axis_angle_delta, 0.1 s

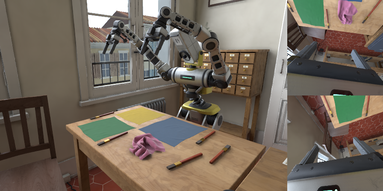R 497 -401 1205, 47 -7 -88, 15 99 0, 110. L 547 49 1205, 47 -7 -88, 16 99 0, 110. Base. Camera 1202 690 1210, -67 -70 -24, -72 69 -1

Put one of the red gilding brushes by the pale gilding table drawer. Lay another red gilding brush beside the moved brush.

right position: -0.1 -0.6 0.0; rotation: -0.11 -0.70 -0.71 0.7
left position: 0.1 0.0 -0.1; rotation: -0.03 1.00 0.03 0.1
base: 0.2 0.0 0.0
